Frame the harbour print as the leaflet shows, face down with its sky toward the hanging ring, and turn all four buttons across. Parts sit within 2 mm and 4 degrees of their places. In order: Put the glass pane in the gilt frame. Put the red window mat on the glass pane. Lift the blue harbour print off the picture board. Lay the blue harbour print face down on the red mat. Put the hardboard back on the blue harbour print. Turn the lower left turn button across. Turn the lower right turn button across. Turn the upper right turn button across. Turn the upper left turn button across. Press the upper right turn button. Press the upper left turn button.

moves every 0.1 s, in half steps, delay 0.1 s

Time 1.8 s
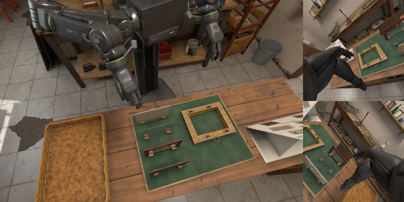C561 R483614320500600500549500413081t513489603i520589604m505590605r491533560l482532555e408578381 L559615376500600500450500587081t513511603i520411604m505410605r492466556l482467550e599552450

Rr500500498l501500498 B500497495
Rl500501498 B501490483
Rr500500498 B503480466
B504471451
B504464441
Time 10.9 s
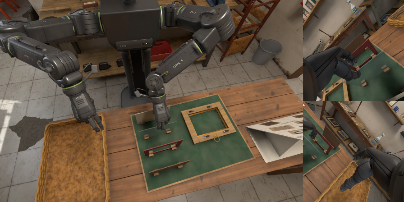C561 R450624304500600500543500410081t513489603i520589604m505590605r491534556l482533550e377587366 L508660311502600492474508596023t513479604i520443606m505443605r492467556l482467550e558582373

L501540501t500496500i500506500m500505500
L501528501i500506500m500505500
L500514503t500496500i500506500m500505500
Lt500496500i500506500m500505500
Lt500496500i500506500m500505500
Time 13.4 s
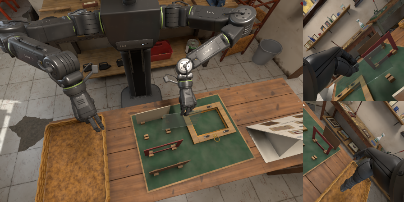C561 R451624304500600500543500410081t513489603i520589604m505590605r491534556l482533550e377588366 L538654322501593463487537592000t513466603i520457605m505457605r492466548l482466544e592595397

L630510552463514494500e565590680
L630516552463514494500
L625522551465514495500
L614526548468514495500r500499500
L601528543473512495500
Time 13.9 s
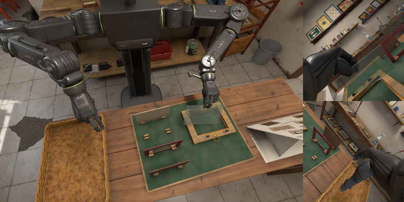C561 R451624304500600500543500410081t513489603i520589604m505590605r491534556l482533550e377588366 L566657332499579439497561579000t513466603i520457606m505457605r491465547l482465543e605614436

L576528535480510497500
L552522525486506497500
L527512513
hold
hold
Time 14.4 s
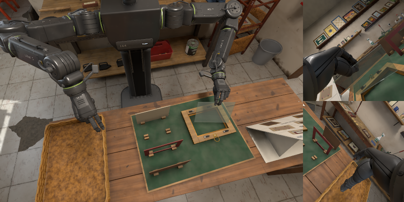C561 R451624304500600500543500410081t513489603i520589604m505590605r491534556l482533550e377588366 L580662338497571429503571571000t513466603i520457606m505457605r491464547l482465543e603618451

hold
hold
hold
L497496503t504470483i495519490
L496496501
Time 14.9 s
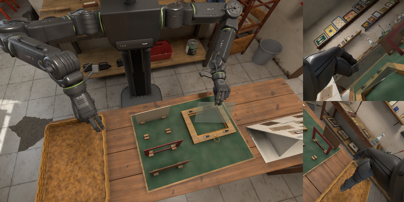C561 R451624304500600500543500410081t513489603i520589604m505590605r491534556l482533550e377588366 L580662338497571429503571571000t513466603i520457606m505457605r491464547l482465543e603618451

L496496501
L496496501
hold
hold
L499502499496502501500
L499510493493504501500
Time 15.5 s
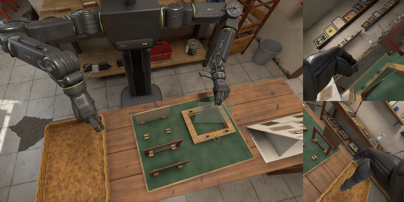C561 R451624304500600500543500410081t513489603i520589604m505590605r491534556l482533550e377588366 L579662338497571429503571571000t513466603i519457606m505457605r491464547l482465543e603618450

L500518489493506501500
L499522490493506501500
L499522493
L497520497
L493510493497492500500
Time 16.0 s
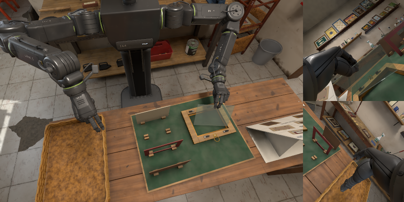C561 R451624304500600500543500410081t513489603i520589604m505590605r491534556l482533550e377588366 L580666335494567426505574567000t513466603i519457606m505457605r491464547l482465543e604617445

L492504486499482499500
L488500476500472500500
L486500469500466500500e498502441
L486500466500464500500e495508432
L488500467501466499500
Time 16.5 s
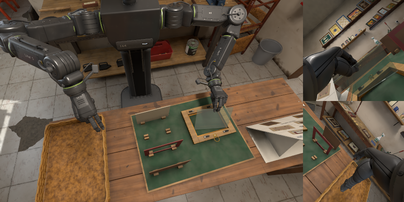C561 R451624304500600500543500410081t513489603i520589604m505590605r491534556l482533550e377588366 L578667331504567426495575567000t513466603i519457606m505457605r491464547l482465543e604616437

L489502477501476499500
L492502489500486500500
L496504496
L499504501
hold
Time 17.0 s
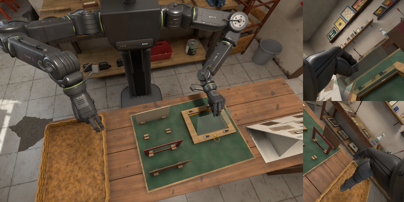C561 R451624304500600500543500410081t513489603i520589604m505590605r491534556l482533550e377588366 L577668326516567428484574565000t513466603i519456606m505457605r491464547l482465543e604618427

hold
hold
L497498503t503477489i497515493m499514492
L497500506503500500500t501492497i499505498m500505498
L497500508t500501500i500499500m500499500
L496500510504500501500t500501500i501499500
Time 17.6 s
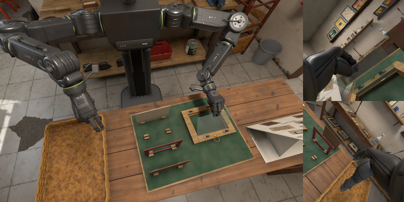C561 R451624304500600500543500410081t513489603i520589604m505590605r491534556l482533550e377588366 L577669326516567428484574566000t513466604i518456606m505456606r491464547l482465543e604618427

L494506514508500503500t500501500i500498500m500498500
L494514520514500503500t500502500i500498500m500498500
L493528527521500504500t500505500i500493500m500493500r500500501l500500501
L491538531527500507500t500513500i500488500m500488499r500501504l500501503
L490546532531500509500t500517500i500487500m500487500r500501503l500501502
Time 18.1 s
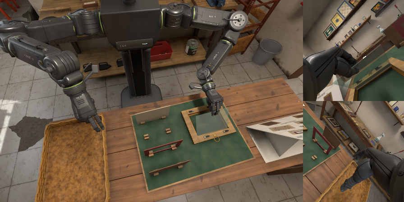C561 R451624304500600500543500410081t513489603i520589604m505590605r491534556l482533550e377588366 L576672330515573434482568571005t513470604i519452606m505453606r491464547l482465543e604618429

L491548531531500509500t500516499m500490499r500501505l501502504
L493548527527500507500t500511499m500495500r500501504l500500503
L493542524521500504500r500501504
L493536521514500503500t500502500i501499499r500500502l500500501
L494526520t500499500r500500502l500500501
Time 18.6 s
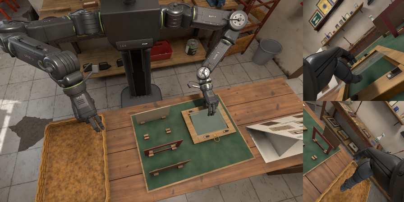C561 R451624304500600500543500410081t513489603i520589604m505590605r491534556l482533550e377588366 L574683336510586450479551584039t513491603i519440606m505439605r491466554l481466548e604618430

L494516523504500501500t500496501
L493508524t500494501
L493504524t500492501l501500501
L496502521l501501501
L498502510
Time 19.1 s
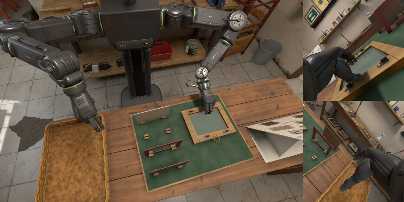C561 R451624304500600500543500410081t513489603i520589604m505590605r491534556l482533550e377588366 L573687341509588454478547585035t513486604i520439605m505439605r492466556l481466549e604619431

L500500497
L502498484
L503492477
L504472482
L503452489
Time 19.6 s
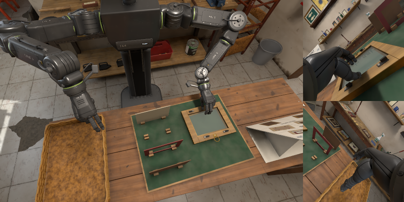C561 R451624304500600500543500410081t513489603i520589604m505590605r491534556l482533550e377588366 L573687340509588454478547586031t513482605i520439605m505439605r492466556l482467550e604619430

L500444497
L499450501
L499466501
hold
hold
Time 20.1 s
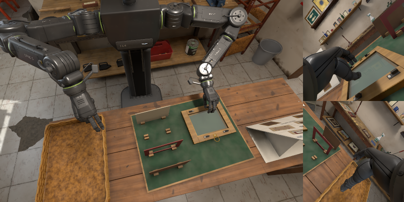C561 R451624304500600500543500410081t513489603i520589604m505590605r491534556l482533550e377588366 L574677338509588454478547586031t513482605i520439605m505439605r492466556l482467550e604617434

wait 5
L500500503
hold
hold
hold
L489492494t500498500m500501500
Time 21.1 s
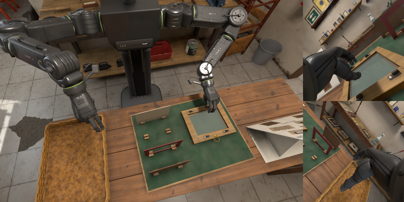C561 R451624304500600500543500410081t513489603i520589604m505590605r491534556l482533550e377588366 L574677338509588454478547586031t513482605i520439605m505439605r492466556l482467550e604617435

L479482484501500499500t500492499i499503500m500504499r500500499l500500499
L457464467503500500500t500498500i500500501m500501500l500500501
L438450454504500501500t500501500i500501500r500500499
L424440443507500501500r500500501l500500501
L416434437507500501500r500500501e478476395
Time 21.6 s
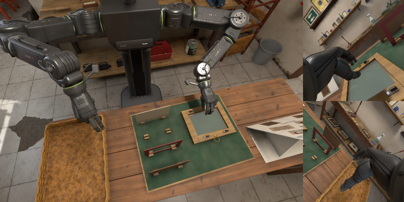C561 R451624304500600500543500410081t513489603i520589604m505590605r491534556l482533550e377588366 L566671332509589455478545586027t513480604i520440605m505441605r492466555l482467550e604616428

Re500500500 L413432434507500501500e469466388
L412436433508500500500
L409448430511500500500
L405462428516500502500
L402480425521498504500e423470382
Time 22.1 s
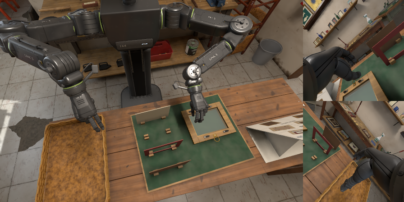C561 R451624304500600500543500410081t513489603i520589604m505590605r491534556l482533550e377587366 L548658316508592462477539589028t513481604i520440605m505441605r492466556l482467550e597610404

L400494424524498504500e414476386
L399502420525498506500e404478393
L400504421527498505500
L403504424525498506500
L410504428524500504500
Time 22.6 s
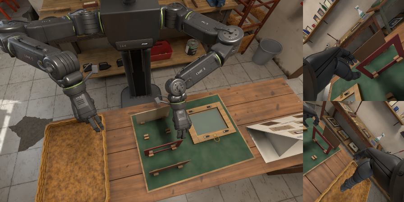C561 R450624304500600500543500410081t513489603i520589604m505590605r491534556l482533550e377587366 L526658299505598481475519595028t513481604i520440605m505441605r492466556l482467550e579604379

L428504444518500504500
L451502461511500503500
L476502481
hold
hold
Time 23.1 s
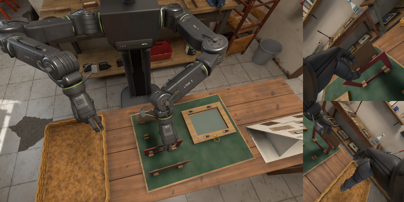C561 R450624304500600500543500410081t513489603i520589604m505590605r491534556l482533550e377587366 L513659289502600493474508596028t513481604i520440605m505441605r492466556l482467550e562605368

hold
hold
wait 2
L503498503
hold
hold
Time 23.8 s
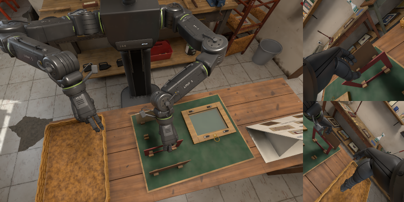C561 R450624304500600500543500410081t513489603i520589604m505590605r491534556l482533550e377587366 L513659289502600492474508596028t513481604i520440605m505441605r492466556l482467550e561605368

hold
L501508501t500497500i500501500m500503500
L501520501t500495500i500504500m500505500
L501536501m500505500e493514496
L503544503t500495500i500504500m500505500
L501540504501498501500t500496500i500504500m500505500
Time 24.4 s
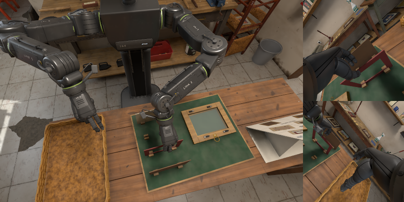C561 R450624304500600500543500410081t513489603i520589604m505590605r491534556l482533550e377587366 L514662289502600492474508596021t513477604i520443605m505445605r492466556l482467550e561607367

L501528504t500496500m500505500
Lt500496500i500504500m500505500
Lt500496500i500504500m500505500
Lt500496500i500504500m500505500
Lt500496500i500504500m500506500
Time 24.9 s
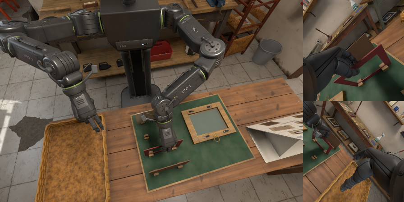C561 R450624304500600500543500410081t513489603i520589604m505590605r491534556l482533550e377587366 L514668289502600493473507596009t513472604i520449605m505452605r492466556l482467550e561609367

Lt500495500i500504500m500505500
Lt500495500i500504500
Lt500500499i500504500m500501499
Lt500501499i500505500
Lt500491497i499502499m499506497r500500499
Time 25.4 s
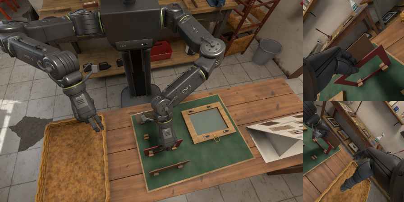C561 R450624304500600500543500410081t513489603i520589604m505590605r491534556l482533550e377587366 L514668289502600493473507596001t513468605i520454605m506456606r492466556l482467550e561609367

Lt502477491i498507496m499511494r500500498l500500498
Lt504465482i496512493m498516491r500500497l501500498
L500494503t505464479i496515492m497518489
L500476503t505466480r500500498l501499498
L503456503i499516492m497519488r500500498l501500498
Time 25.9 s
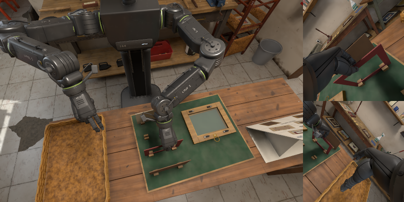C561 R450624304500600500543500410081t513489603i520589604m505590605r491534556l482533550e377587366 L514668289502600493473507596000t512466604i516456604m506456606r492466553l482467549e561609367

L508440509497502500500i497515492r500500498
L521436519493504499500r500500498l500500498
L548448540484506498500e562470537
L577466559476508498500r500500498l500500498
L597484576470512498500
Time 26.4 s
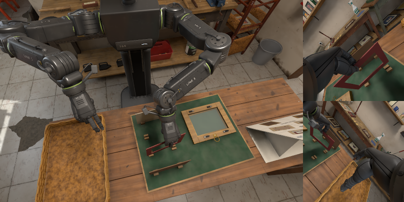C561 R450624304500600500543500410081t513489603i520589604m505590605r491534556l482533550e377587366 L517657291503599489475512596000t513466604i518455605m505457606r492467551l482467546e566604370

L605494585466514497500t504467480i498517491r500499498l500500498
L609500589466514497500
L609506589466514497500e603532631
L609508589466514497500e595538648
L607510589466514497500t503466480i497516492r500499499l500499499e580538656
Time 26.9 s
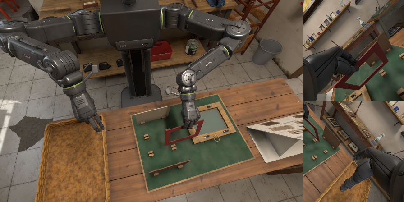C561 R451624304500600500543500410081t513489603i520589604m505590605r491534556l482533550e377588366 L539655308503593464485536592000t514466604i519455605m505457605r492466548l482467544e592607394

L608514590466514497500e560536668
L608518587466514497500
L607524586465514495500
L602530585466514497500t503467480r499499499l500499500
L594534579470512495500
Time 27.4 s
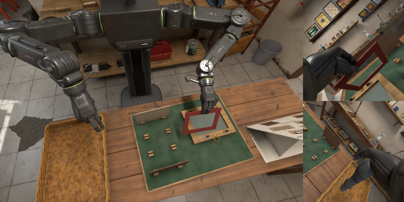C561 R451624304500600500543500410081t513489603i520589604m505590605r491534556l482533550e377588366 L562657326500580440495560580000t514465604i519455605m505457605r492465548l482466543e604615430

L581536569475512497500
L560532553483510497500
L542524537487508498500
L521512521
L508504511
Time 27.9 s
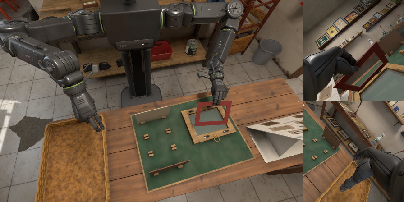C561 R451624304500600500543500410081t513489603i520589604m505590605r491534556l482533550e377588366 L579663339497568427503573568000t514465604i519455605m505457605r491464547l481465543e603616449

Lt502467480m498517489
hold
L499498501
hold
L500504500500506494500
L500512500503512489500
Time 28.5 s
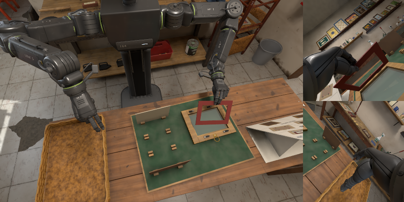C561 R451624304500600500543500410081t513489603i520589604m505590605r491534556l482533550e377588366 L580664340496567426503574567000t513465604i519455605m505457606r491464547l481465543e603616450

L499520499503518483500
L499526499504520482500
L497526500503514486500
L497522500t501467481
L494514494500496497500
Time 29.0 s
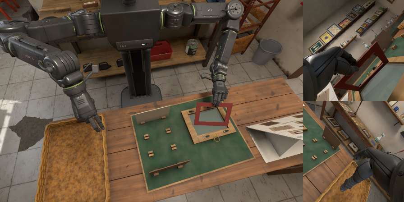C561 R451624304500600500543500410081t513489603i520589604m505590605r491534556l482533550e377588366 L580669340495569428518571567000t513465604i519455605m505457606r491464547l481465543e604616448

L490506487500486500500
L483502477500474500500
L479500470500466500500
L481502466500462500500
L483502466501464499500
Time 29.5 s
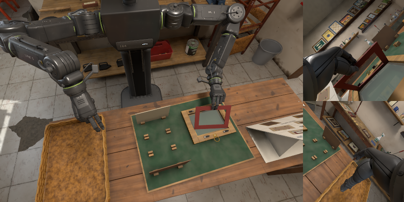C561 R451624304500600500543500410081t513489603i520589604m505590605r491534556l482533550e377588366 L578671336504569428511572569000t513465604i519455605m505457606r491464547l481465543e604617442

L488502476501474499500
L492502486501484499500
L496502496
L497502500
L499502501
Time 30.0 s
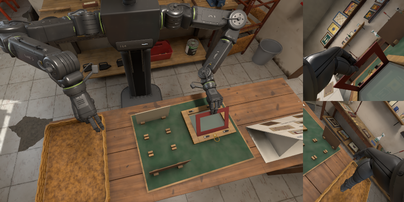C561 R451624304500600500543500410081t513489603i520589604m505590605r491534556l482533550e377588366 L576671331517570430498571570000t513465604i519455605m505457606r491464547l481465543e604619432

hold
hold
R510508507499502499500t500503501i500495501m500497500 L499500501t500474487i498513494m499513492
R524516516t500508501i500489501m500492500 L497500503t499491497i500504499m500505498
R545530526497504500500t500512501i500486501m500488500 L493502504503500500500t500501500i500499500m500499500
